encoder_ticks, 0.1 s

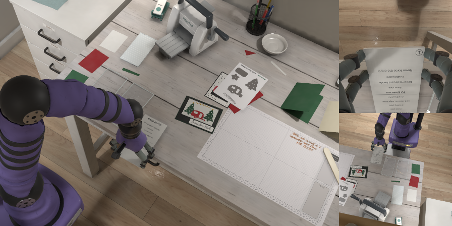R joints 35 10 8 133 -3 37 -117, 353 -154 8, 0 0 -100, -4 100 0, 84, tips 18 -51 147, 18 48 147, -18 49 147, -18 -51 147. Torso joints 345. Camera -90 -507 1187, 46 24 -85, 53 -85 5
2450,2166,2143,3560,2017,2467,715,84,18,-51,147,18,48,147,-18,49,147,-18,-51,147,345

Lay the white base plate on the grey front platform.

2450,2164,2143,3558,2018,2471,715,68,18,-21,143,18,5,138,-18,5,138,-18,-6,139,345
